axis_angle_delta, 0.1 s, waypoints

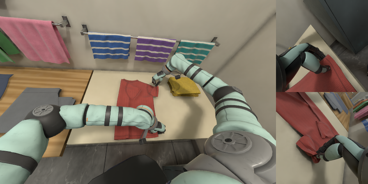R 524 -392 797, -4 -11 -99, 35 93 -12, 0, tips 12 33 105, 18 41 105, 3 39 105. L 256 -234 753, 0 0 -100, 36 93 0, 25, tips 13 -19 105, 18 -56 105, 4 -56 105. Base. Head -26 39. Camera 192 -39 1266, 53 -34 -78, -42 -90 10

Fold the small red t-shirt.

right position: 0.0 -0.1 0.0; rotation: -0.93 0.36 0.05 0.8; gripper: 0.0; thumb: 0.6 3.3 -1.8; index: -0.4 -2.2 -1.3; middle: 0.1 -1.0 -0.7
left position: 0.1 0.3 -0.2; rotation: -0.89 0.44 0.05 0.2; gripper: 1.4; thumb: -0.1 -0.5 0.0; index: 0.0 0.6 0.0; middle: 0.0 0.6 0.0
base: 0.0 0.0 0.0
head: 0.5 0.4
